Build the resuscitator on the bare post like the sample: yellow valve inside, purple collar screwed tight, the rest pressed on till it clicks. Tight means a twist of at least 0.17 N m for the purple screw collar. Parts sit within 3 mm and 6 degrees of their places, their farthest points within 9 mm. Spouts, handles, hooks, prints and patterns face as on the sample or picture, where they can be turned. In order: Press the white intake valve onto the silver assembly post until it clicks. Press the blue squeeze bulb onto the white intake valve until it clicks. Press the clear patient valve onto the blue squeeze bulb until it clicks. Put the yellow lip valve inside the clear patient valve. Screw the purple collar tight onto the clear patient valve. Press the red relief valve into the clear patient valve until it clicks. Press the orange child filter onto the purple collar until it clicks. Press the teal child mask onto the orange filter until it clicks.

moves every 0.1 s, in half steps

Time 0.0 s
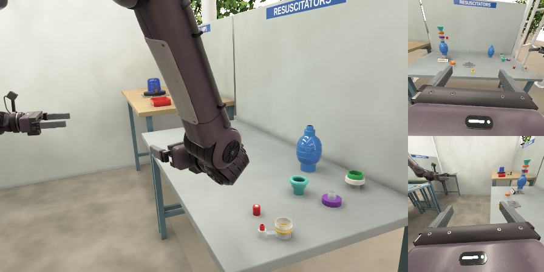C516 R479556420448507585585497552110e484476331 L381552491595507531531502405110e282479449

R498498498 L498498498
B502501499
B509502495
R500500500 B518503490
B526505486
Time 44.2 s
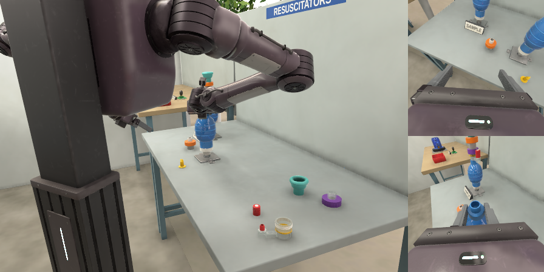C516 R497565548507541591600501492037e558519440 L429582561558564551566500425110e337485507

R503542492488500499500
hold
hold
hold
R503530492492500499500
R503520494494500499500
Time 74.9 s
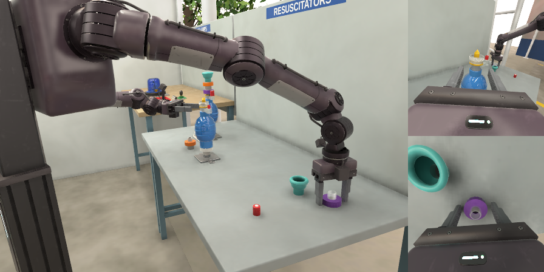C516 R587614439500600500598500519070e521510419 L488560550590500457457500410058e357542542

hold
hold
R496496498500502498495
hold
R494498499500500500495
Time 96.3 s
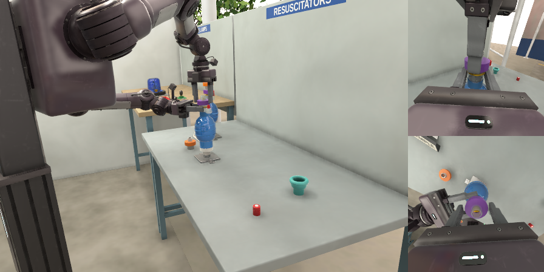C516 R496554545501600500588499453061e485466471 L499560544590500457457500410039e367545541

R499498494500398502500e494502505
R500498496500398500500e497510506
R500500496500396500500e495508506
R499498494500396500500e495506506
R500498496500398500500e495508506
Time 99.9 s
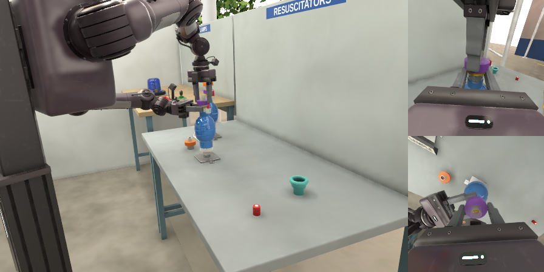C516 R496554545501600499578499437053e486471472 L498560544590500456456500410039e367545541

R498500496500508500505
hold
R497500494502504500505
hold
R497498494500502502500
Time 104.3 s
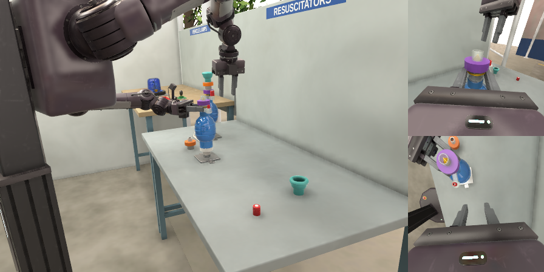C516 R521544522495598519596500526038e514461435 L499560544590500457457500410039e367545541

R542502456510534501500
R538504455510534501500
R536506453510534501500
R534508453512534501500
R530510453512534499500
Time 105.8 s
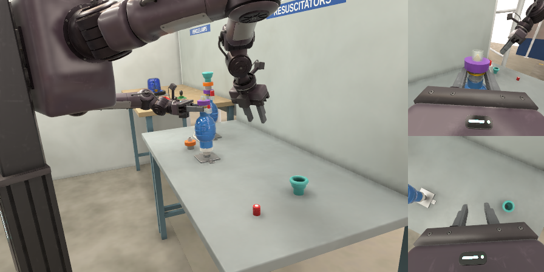C516 R541562481533587536574500433038e520479384 L499560544590501457457500410039e367545541

R493544440507534491500
R489548439505536492500
R487550437505536492500
R485552437505534490500
R482554435505534490500e497534486
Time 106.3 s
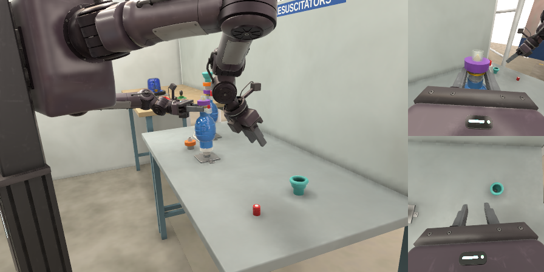C516 R538576464550582527547500412038e518486377 L499560544590501457457500410039e367545541

R482554433505534490500
R482554433503534490500e498534498
R480552435503534490500
R480554433501534490500
R480554433501534490500
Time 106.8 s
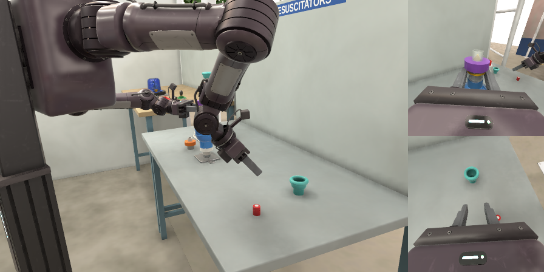C516 R533591445564576510516500401038e518495376 L499560544590501457457500410039e367545541

R481552437501534490500
R483550437501532490500
R483542447499526492500
R486532459499522492500
R492518473500514496500
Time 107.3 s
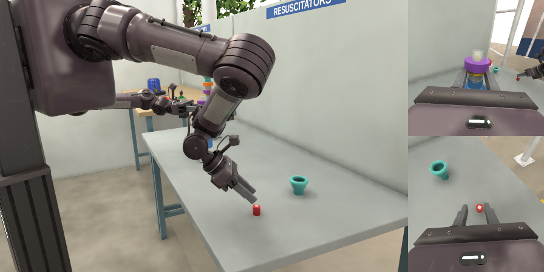C516 R529604430571570491487500401038e515514379 L499560544590501457457500410039e367545541

hold
hold
hold
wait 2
R498500502
hold
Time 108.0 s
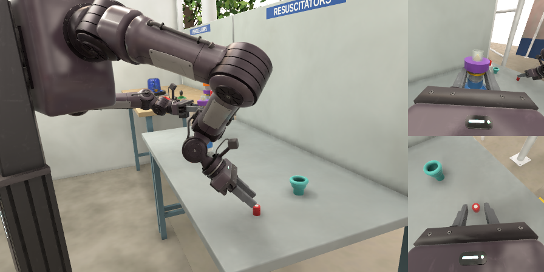C516 R529604430571570490486500401038e515514379 L499560544590501457457500410039e367545541

R496498500
hold
R498498500
hold
R504512500
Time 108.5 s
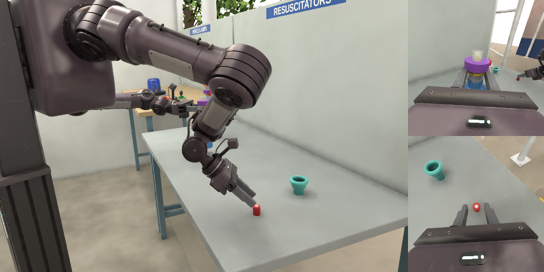C516 R529604430571570490486500401038e514515379 L499560544590500457457500410039e367545541

R514526497
R518528496
R512526497
R504516498
hold
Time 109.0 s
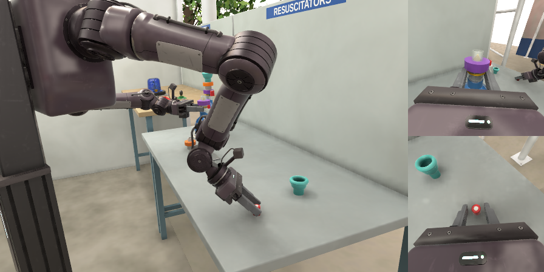C516 R532611429571570490486500401038e519509386 L499560544590500457457500410039e367545541

hold
R500498498500500500462
hold
hold
R498500500
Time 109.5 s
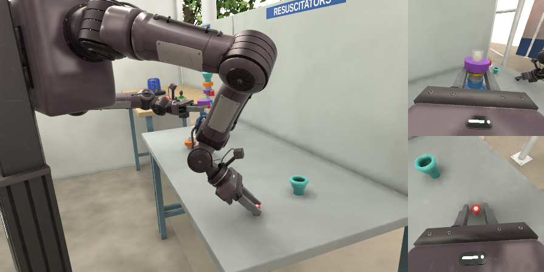C516 R532611429571570490486500401027e519509386 L499560544590500457457500410039e367545541

hold
hold
hold
hold
R495474508500496500500
R492448521500490500500
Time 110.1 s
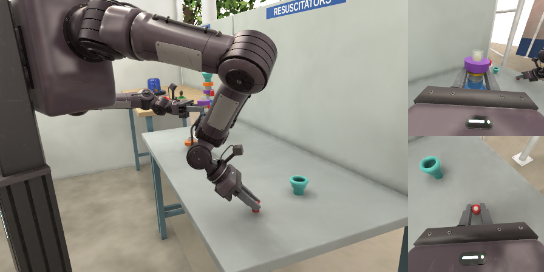C516 R532607431571570492489500401020e518509385 L499560544590500457457500410039e367545541

R486442543500480500500
R478446568500470498500
R477448582500466498500
R475450582500466500500
R473450581500466500500
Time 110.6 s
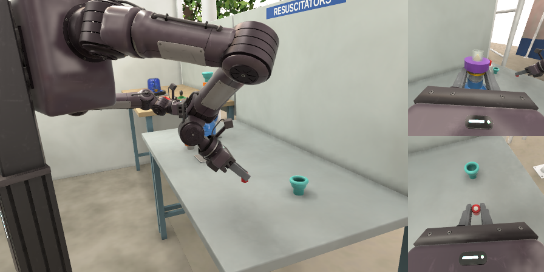C516 R526593451571570513518500402020e520505387 L499560544590500457457500410039e367545541

R471450581500464500500e516468547
R471450583500464500500e518460549
R473450583500466500500e514458543
R471450581500466500500e511456537
R469450581500464500500e507452534
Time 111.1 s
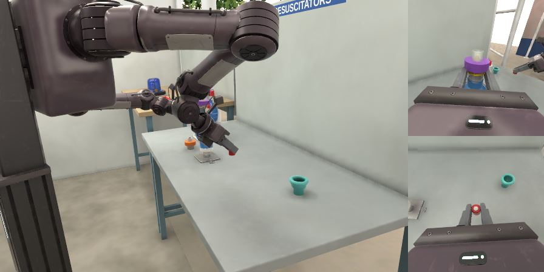C516 R519580474562570535550499413020e524495398 L499560544590500457457500410039e367545541

R469448581500464500500e504454528
R469448579500466500500e502460526
R469448581502466500500e498460524
R469450581502464502500
R469450579500464502500
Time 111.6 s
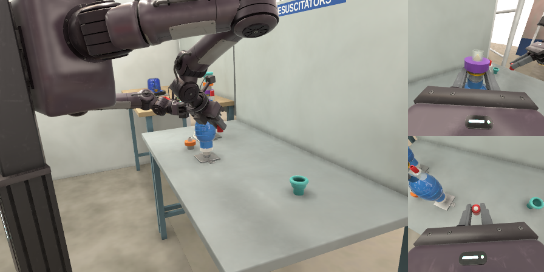C516 R511566496547570554576500435020e525484405 L499560544590500457457500410039e367545541

R469448579500466500500
R469448577502466500500
R469450577502464500500
R470450575500466500500e494472529
R472452571500468500500
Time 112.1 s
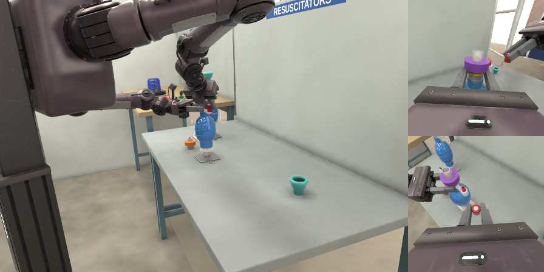C516 R502552518527570566593499463020e524476412 L499560544590500457457500410039e367545541

R475460558500472500500
R480470542500480500500
R490484521502490500500
R496494504
hold
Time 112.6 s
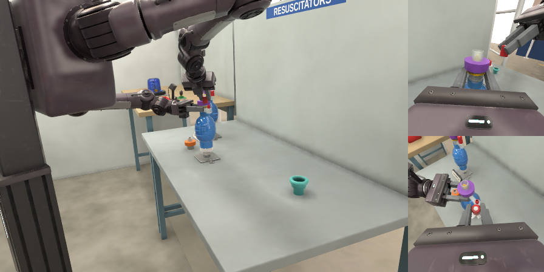C516 R499547526518569570597499475020e523474416 L499560544590500457457500410039e367546541

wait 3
R500500496
hold
R500500496
hold
hold
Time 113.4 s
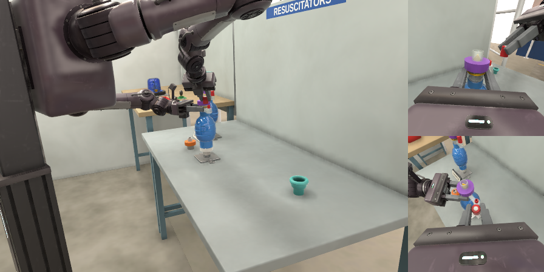C516 R499547526518569569597499475020e523474415 L499560544590500457457500410039e367546541

hold
R506500520
R512502541500498502500
R510508543
R507510532500500500500
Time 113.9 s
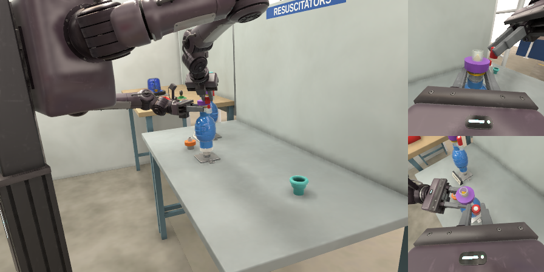C516 R501549534517570569597500476020e522475421 L499560544590500457457500410039e367546541

R505508514
R502508502
R500510496
R498512496
R498508498
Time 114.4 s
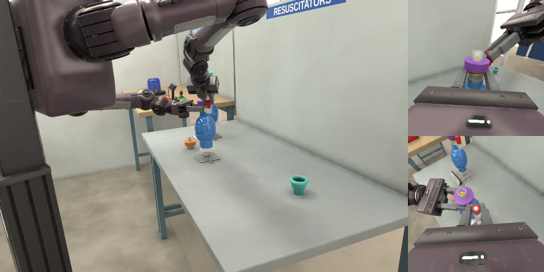C516 R502552535518570570597500475020e522477423 L499560544590500457457500410039e367546541

hold
hold
R498510498
R498518498e499502508
R498522496498500500500
R498522498496500500500
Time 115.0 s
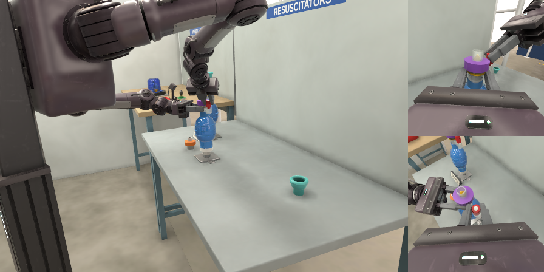C516 R502553535518569570597500475020e522477423 L499560544590501457457501410039e367545541

R498528496494500503500
R498532496492498503500
R498534496492492503500
R498536498494484503500
R498530496494480501500
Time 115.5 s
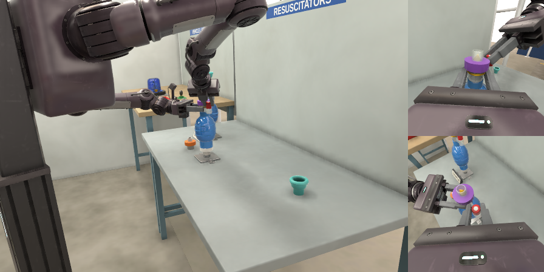C516 R502554535514570570598500480020e523478422 L499560544591501457457501410039e367545541

R496530496492480501500
R496530496
hold
hold
R498522496494496501500
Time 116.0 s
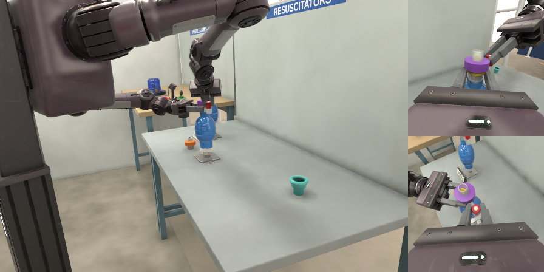C516 R502554535508570571599500488020e523478420 L499560544591501458458501409039e367545541

R498514498496498500500
R496506498498498500500
R496500498
R496496500
R498494500
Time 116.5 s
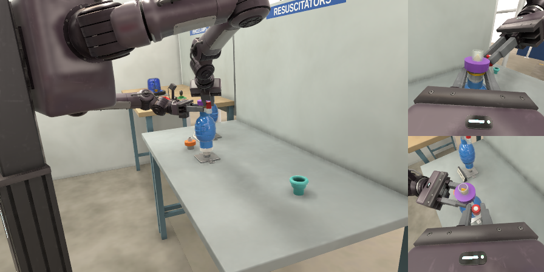C516 R502554535508570571599500489020e523478420 L499560544590500457457500410039e366546541

R498494498502500500500
hold
hold
R498498498
R498500498502500500510
R498502498500500500508
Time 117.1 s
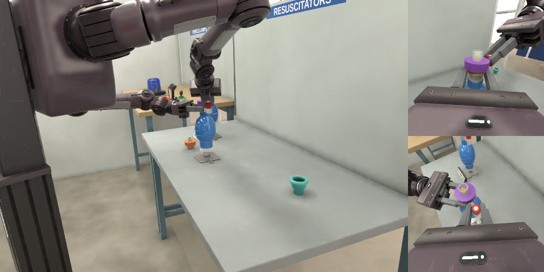C516 R502554535508570571599500489020e523478420 L499560544590500457457500410039e366546541

hold
hold
hold
hold
hold
hold
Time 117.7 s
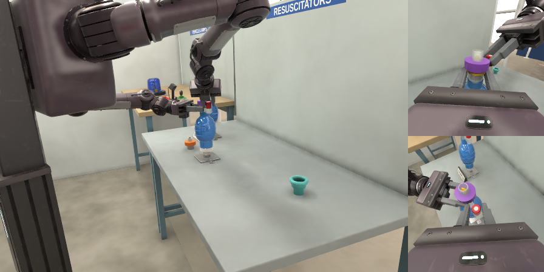C516 R502555535508570571599500489028e523478420 L499560544590500457457500410039e367546541

L498500498500506500500
L498500496500512500500
hold
L498500498500504500500
hold
hold
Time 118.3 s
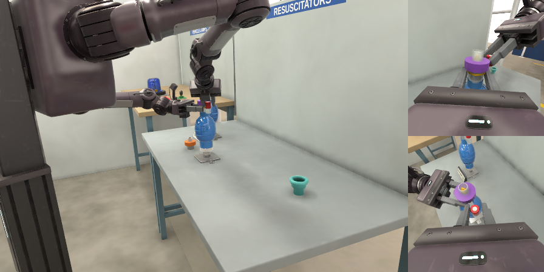C516 R502555535508570571599500489028e523478420 L499560544588500453453500412039e369544543

R496476482 L500500498500502500527
R497456466
R508450449502500500500
R523458436504500500500e499486424
R544478430504500500500
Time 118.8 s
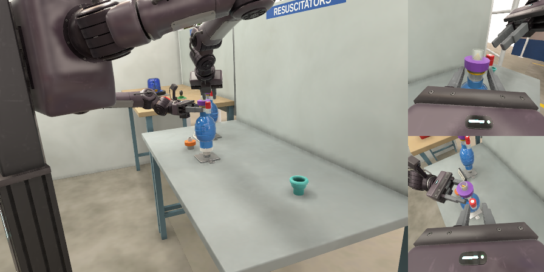C516 R504545525508569572599500489028e523474406 L499560544588500452452500412061e369544543

R560500427506500499500
R566510426506500499500
R562512428506498499500 L494498501
R549508442506498499500 L473498510
R534506457504500498500 L452498524500498500500
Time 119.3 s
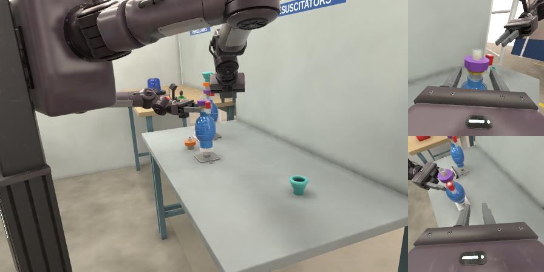C516 R521547506508565576599501490028e519482380 L497560545588500452452500412066e367543543

R516502479 L437504538502496502500
R504500496 L436514544505492506506
L458528544505484514500
L481538536508476517500
L493540531508474519500
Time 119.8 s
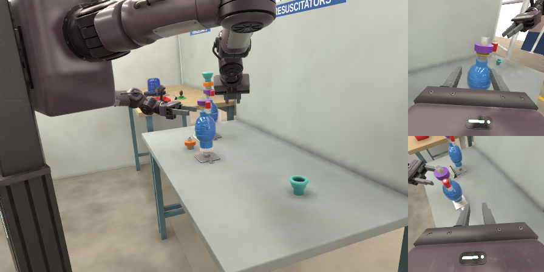C516 R523547503508564576599500489028e518483377 L484566556593510463463500407067e354541543

L493542531506472522500
L491542533506472522500
L489542533506474522500
L489540535504474522500
L489542533502472522500
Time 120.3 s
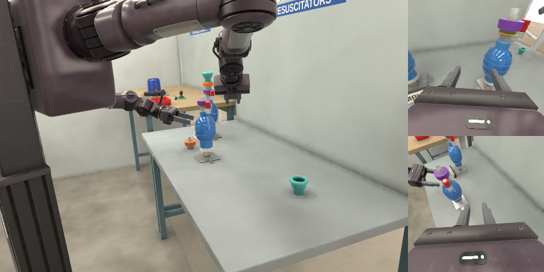C516 R523547503508564576599500489028e518483377 L482578565594531489488500401072e349541540

L489540531502472522500e501512488
L489540531500474522500
L489542531500474522500
L487542531498474522500
L486540529498474522500
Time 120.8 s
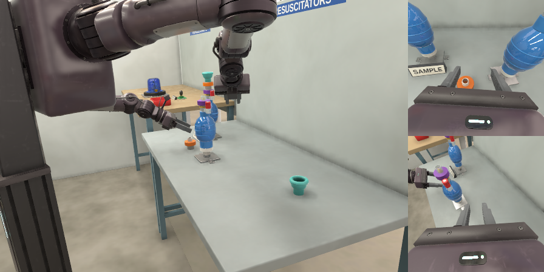C516 R523547503508564576599500489028e518483377 L479590575585551512514500401072e350544538

L486536529498476520500
L490530523495480516500
L491524517497484512500
L495512508499490506500
hold
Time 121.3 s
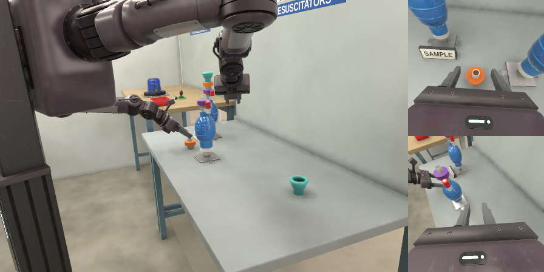C516 R523547503508564576599500489028e518483377 L477598581574562524531500405072e354545537

hold
L498498498
hold
L498500500
R498498500
hold
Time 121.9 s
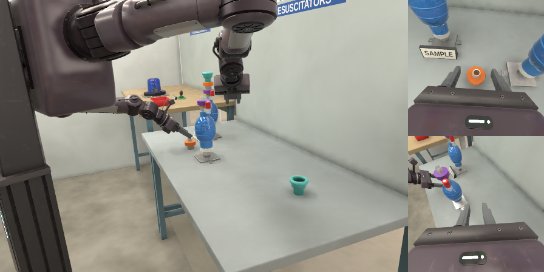C516 R523547503508564576599500489028e518483377 L477598581574562524531500405072e354545537

hold
hold
L506516499
L512534501
L512540501
L510538499
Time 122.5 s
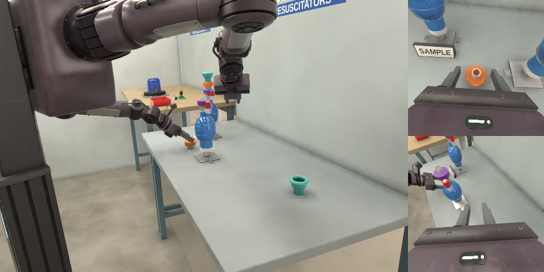C516 R523547503508564576599500489028e518483377 L479604581574562524531500405072e357547536

L506532501500500500500
L504526500
L500514500
Le508506495
hold
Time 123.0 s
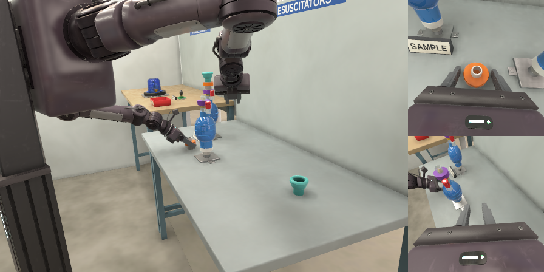C516 R523547503508564576599500489028e518483377 L480610581574562524531500405072e360549535

L498498498500500500460
L498498500500500500460
L498498500500500500460
hold
L498498498500500500460
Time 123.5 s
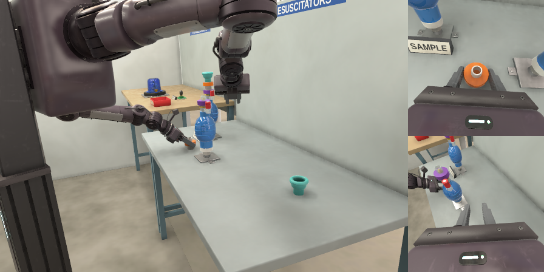C516 R523547503508564576599500489028e518483377 L480610581574562524531500405053e360549535

R498498498 L498500498500500500490
L498500500500500500490
L498500500500500500490
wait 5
L500474496
L499448492500502500500
